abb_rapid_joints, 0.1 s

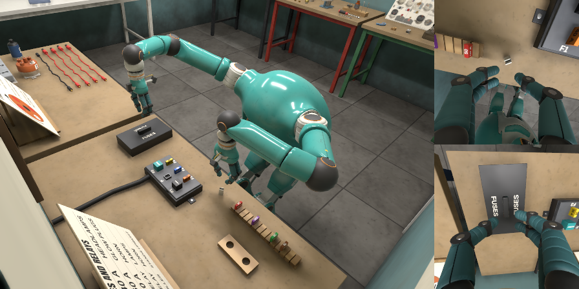R joints 139 76 -84 85 -67 99 121, 562 -254 952, -1 8 -100, -17 98 8, 27, tips 0 -23 146, 12 22 147, -12 22 147. L joints 126 75 -69 117 -71 98 0, 448 176 892, -2 2 -100, 30 -95 -2, 26, tips 0 22 146, 12 -20 146, -12 -21 146. Torso joints 296. Base. Camera 906 717 1641, -46 -60 -65, -82 57 6
T_ROB_R: MoveAbsJ [138.6,76.2,-84.3,85.3,-67.2,98.8,121.4], vmax, fine, tool0;
T_ROB_R: g_MoveTo 27.1;
T_ROB_R: Set_thumb [0.0,-22.5,145.6];
T_ROB_R: Set_index [11.5,21.7,146.6];
T_ROB_R: Set_middle [-11.5,21.7,146.6];
T_ROB_L: MoveAbsJ [126.2,75.2,-68.8,116.7,-70.6,98.3,0.0], vmax, fine, tool0;
T_ROB_L: g_MoveTo 25.9;
T_ROB_L: Set_thumb [0.0,22.3,145.5];
T_ROB_L: Set_index [11.5,-20.3,146.3];
T_ROB_L: Set_middle [-11.5,-21.0,146.3];
Set_torso [295.7];
Set_base [0.0,0.0,0.0];

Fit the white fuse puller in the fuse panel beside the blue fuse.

T_ROB_R: g_MoveTo 27.4;
T_ROB_R: Set_thumb [0.0,-22.8,145.6];
T_ROB_R: Set_index [11.5,21.9,147.0];
T_ROB_R: Set_middle [-11.5,21.9,147.0];
T_ROB_L: MoveAbsJ [126.3,74.0,-70.3,115.9,-71.1,98.7,9.7], vmax, fine, tool0;
T_ROB_L: g_MoveTo 26.0;
T_ROB_L: Set_thumb [0.0,21.7,145.9];
T_ROB_L: Set_index [11.5,-20.6,146.4];
T_ROB_L: Set_middle [-11.5,-20.5,146.5];
Set_base [0.0,0.2,0.0];
